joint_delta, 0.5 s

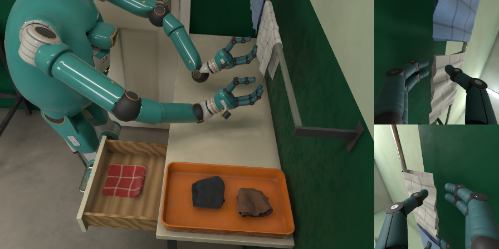R joints 71 38 -86 61 -67 -76 -33, 710 -205 1084, 77 2 64, 64 3 -77, 32, tips 0 -25 145, 12 24 146, -12 24 146. L joints 87 10 -107 43 -38 -86 -40, 704 11 1103, 76 3 64, -65 0 76, 32, tips 0 25 146, 12 -24 146, -12 -24 147. Torso joints 482. Base. Camera 524 -1055 1760, -3 69 -72, 100 8 4

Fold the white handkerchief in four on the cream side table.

R515495506479506522507499t500500500i500500500m500500500 L510496507475503528506499t500499500i500501500m500500500 B500500500
